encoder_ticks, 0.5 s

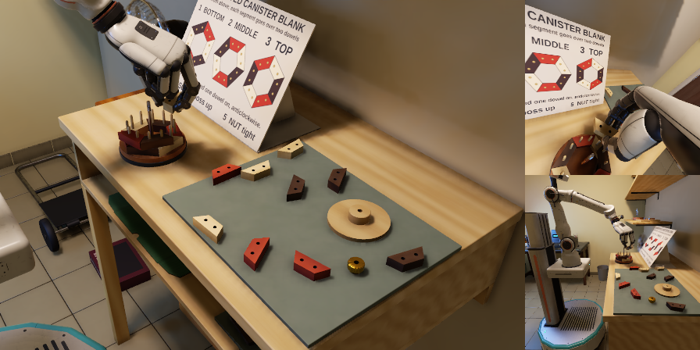R joints -2 -17 129 -48 49 61, 527 -44 139, 12 10 -99, 68 -73 1, 21, tips 22 45 176, 34 88 177, 9 87 178, -14 61 80, -31 59 73. Torso joints 428. Base. Camera 67 -967 661, 50 65 -57, 80 -60 2
2020,1855,3512,1502,2604,2738,21,22,45,176,34,88,177,9,87,178,-14,61,80,-31,59,73,428,0,0,2048

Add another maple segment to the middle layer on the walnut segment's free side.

2026,1867,3556,1509,2523,2775,7,23,55,174,32,83,176,9,81,176,-14,61,79,-30,59,73,428,0,0,2048
